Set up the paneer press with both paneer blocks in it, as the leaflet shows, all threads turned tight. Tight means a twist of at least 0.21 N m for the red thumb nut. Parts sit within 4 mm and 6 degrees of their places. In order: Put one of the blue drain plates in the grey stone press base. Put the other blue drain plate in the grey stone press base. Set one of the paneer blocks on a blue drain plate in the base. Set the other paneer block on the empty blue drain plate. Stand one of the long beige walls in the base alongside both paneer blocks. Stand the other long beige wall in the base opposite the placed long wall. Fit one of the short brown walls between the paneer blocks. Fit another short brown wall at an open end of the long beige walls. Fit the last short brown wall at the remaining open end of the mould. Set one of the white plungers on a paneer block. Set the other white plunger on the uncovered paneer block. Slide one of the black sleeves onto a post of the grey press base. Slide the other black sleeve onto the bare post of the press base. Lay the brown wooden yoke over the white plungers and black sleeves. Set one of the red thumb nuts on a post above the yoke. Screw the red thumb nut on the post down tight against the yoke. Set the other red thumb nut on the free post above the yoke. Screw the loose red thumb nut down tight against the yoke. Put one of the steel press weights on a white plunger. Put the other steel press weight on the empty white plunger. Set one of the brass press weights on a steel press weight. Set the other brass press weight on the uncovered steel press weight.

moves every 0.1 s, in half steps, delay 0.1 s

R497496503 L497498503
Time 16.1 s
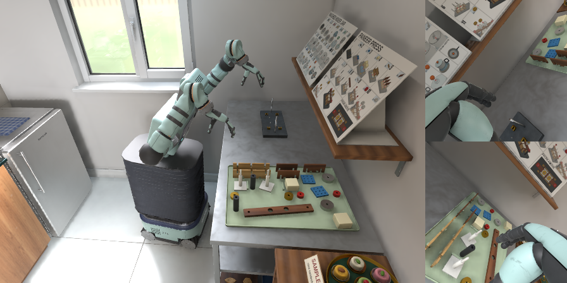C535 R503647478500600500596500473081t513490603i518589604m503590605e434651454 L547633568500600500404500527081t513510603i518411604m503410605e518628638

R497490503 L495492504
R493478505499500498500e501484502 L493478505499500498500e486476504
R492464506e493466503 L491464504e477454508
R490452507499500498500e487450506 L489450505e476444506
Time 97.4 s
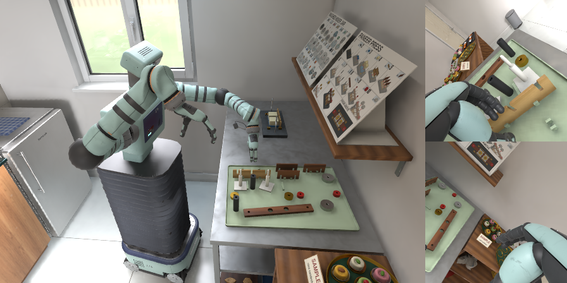C535 R484609416500600500595500470081t513490603i518589604m503590605e406607398 L539695494501600500496500600028t513481604i520440605m505441605e509656585

L476510460500522500500
L478516464500510500500
L483512475
L492504491
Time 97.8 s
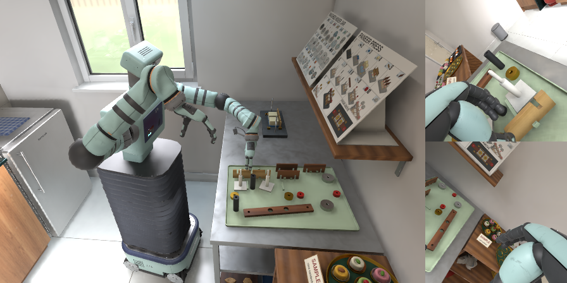C535 R484609415500600500595500470081t513490603i518589604m503590605e406607398 L534698485500600501509499600028t513481604i520440605m505441605e509658575

hold
hold
hold
hold
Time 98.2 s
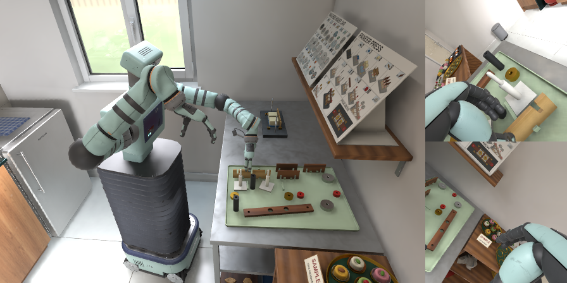C535 R484609416500600500595500470081t513490603i518589604m503590605e406607398 L533699484500600500509500600028t513481604i520440605m505441605e508659573

L499496503
L500496504
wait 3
L499506503t500496500i500504500m500505500
L500514504
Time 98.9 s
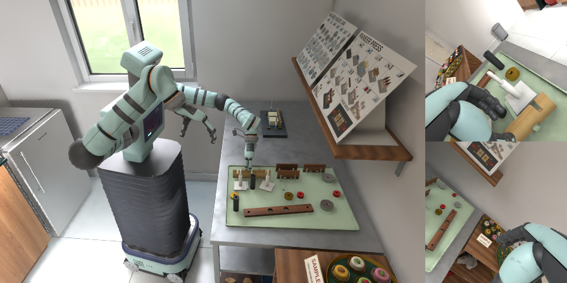C535 R484609416500600500595500470081t513490603i518589604m503590605e406607398 L534699484500600500509500600028t513481604i520440605m505441605e508659574

L500516504t500496500i500504500m500505500
L497514503t500496500i500504500m500505500
L497510503i500504500m500505500
L499506503t500497500i500504500m500505500
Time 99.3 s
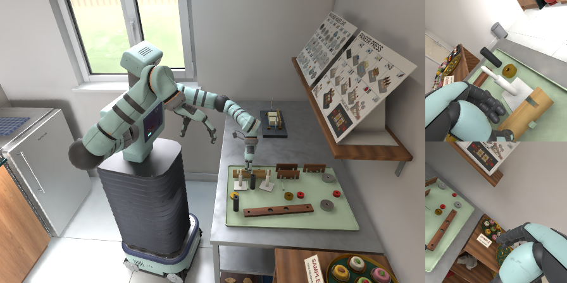C535 R484609416500600500595500470081t513490603i518589604m503590605e406607398 L534703484500600501509499600018t513477604i520445605m505447605e508661574

Lt500497500i500504500m500505500
Lt500496500i500504500m500505500
Lt500496500i500504500m500505500
Lt500496500i500505500m500505500
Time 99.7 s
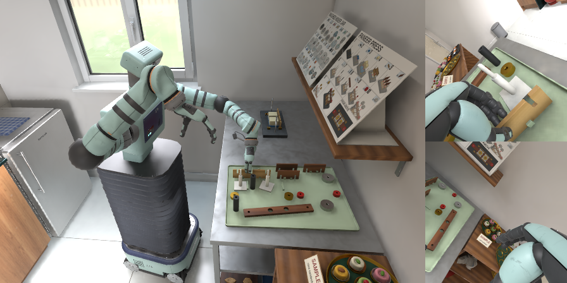C535 R484609416500600500595500470081t513490603i518589604m503590605e406607398 L534704484500600500509500600009t513473604i520450605m505453605e508662574

Lt500496500i500505500m500501499
Lt500501500i500505500m500500499
Lt500496499i499501500m500504499
Lt501488496i498504498m500508497
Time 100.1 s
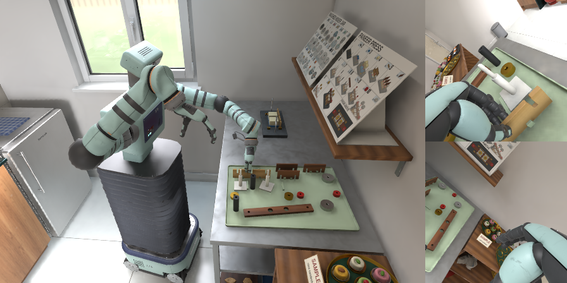C535 R484609416500600500595500470081t513490603i518589604m503590605e406607398 L534704484500600500509500600004t513471605i520455606m505455605e508662574

Lt502480492i498507496m499510495
Lt502479491i498508496m499510494
Lt503480492
hold
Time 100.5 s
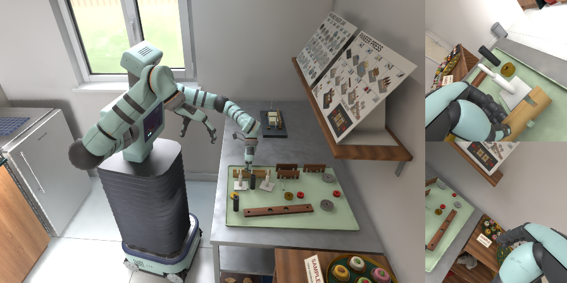C535 R484609415500600500595500470081t513490603i518589604m503590605e406607398 L534704484500600500509500600001t513469604i519456605m506456605e508662574

Lt502481492m497509495
Lt501481492
Lt500481492
hold
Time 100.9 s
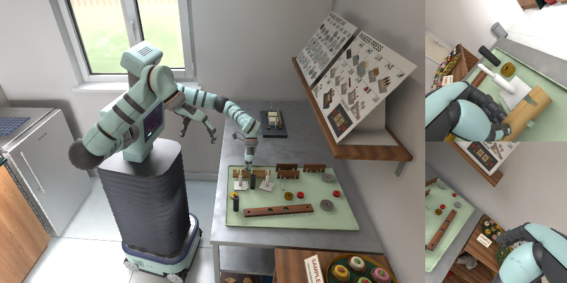C535 R484609416500600500595500470081t513490603i518589604m503590605e406607398 L534704484500600500509500600001t513469604i519456605m506456605e508662574

hold
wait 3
L497478503
L499456507
L505442522
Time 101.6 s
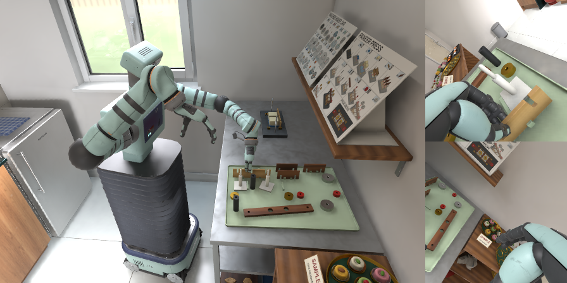C535 R484609416500600500595500470081t513490603i518589604m503590605e406607398 L534702485500600500509500600001t513469604i519456605m505456605e508661574

L512438538500498500500
L517450549498486501500
L520466557498474501500
L523476568500468500500
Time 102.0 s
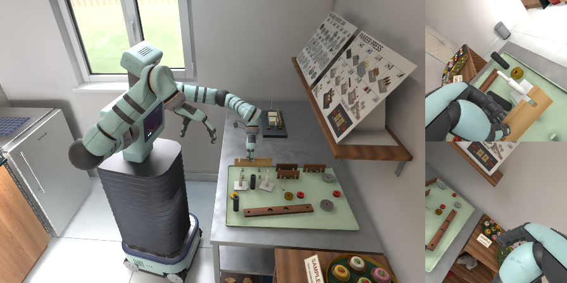C535 R484609415500600500595500470081t513490603i518589604m503590605e406607398 L537691492500600500504500600001t513469604i519455605m505456605e509655581

L527482578500466500500
L530486585500464500500
L532490589501464502500
L535490590501466502500
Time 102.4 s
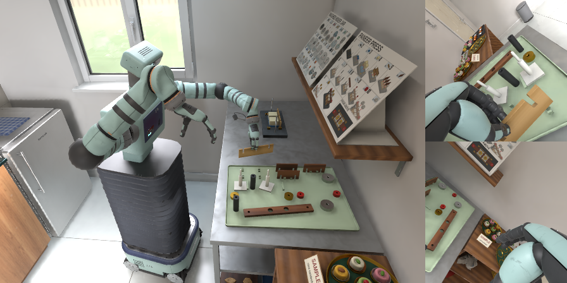C535 R484609416500600500595500470081t513490603i518589604m503590605e406607398 L543687508501600500478500598001t513469604i519455605m505456605e508651597

L535490591502466499500
L533490590500466500500
L533490590500466500500e475476557
L533490590502466499500
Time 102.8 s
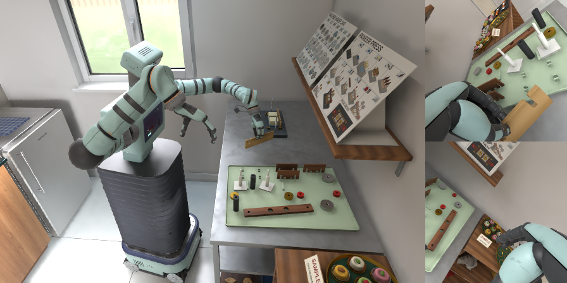C535 R484609416500600500595500470081t513490603i518589604m503590605e406607398 L551685528500600500453500588001t513469604i519455605m505456605e503648612

L533490590502466499500
L533490590500466500500
L533488590500466500500
L533490590500466500500
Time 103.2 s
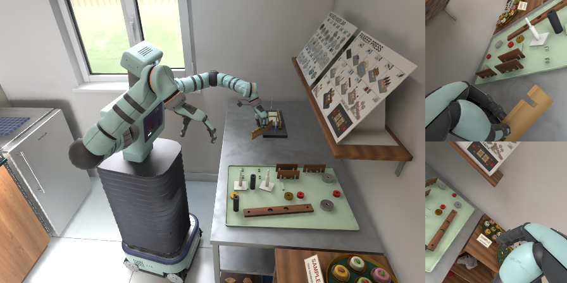C535 R484609416500600500595500470081t513490603i518589604m503590605e406607398 L559684548500600500431500572001t513469604i519455605m505456605e497643623

L535490590502466499500
L535490590502464499500
L532490589500464500500
L532488589500466500500
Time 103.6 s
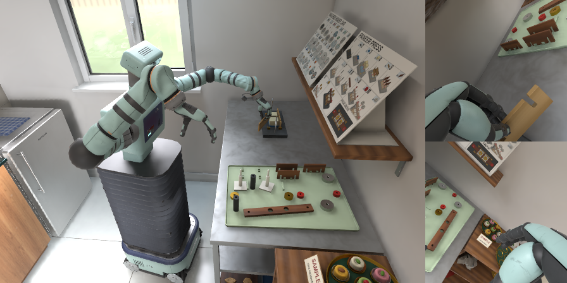C535 R484609416500600500595500470081t513490603i518589604m503590605e406607398 L567682569500600500414500551001t513469604i519455605m505456605e491639630

L531490587502466499500
L528494579502466499500
L526498569502466499500
L522502560502472499500
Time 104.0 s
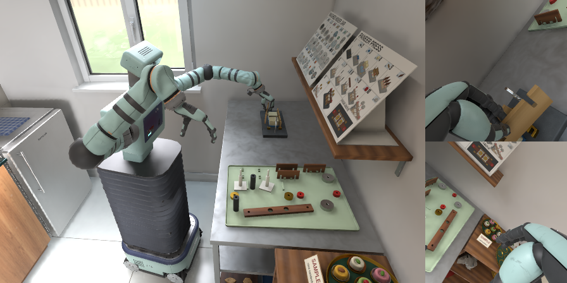C535 R484609416500600500595500470081t513490603i518589604m503590605e406607398 L574681588500600500404500527001t513469604i519455605m505456605e488637633

L519508553502480499500
L513522540500488500500
L507530525
L503518512
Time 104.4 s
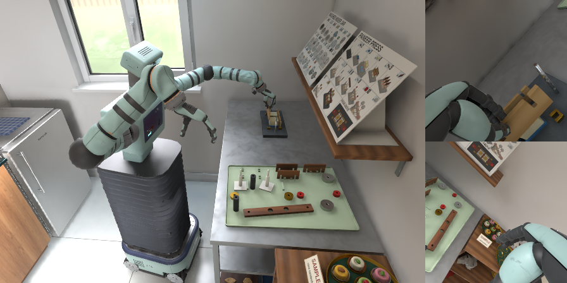C535 R484609416500600500595500470081t513490603i518589604m503590605e406607398 L579684600499600500401499511001t513469604i519455605m505456605e488638633

L498504501
L497496497501500497500
hold
L497496499
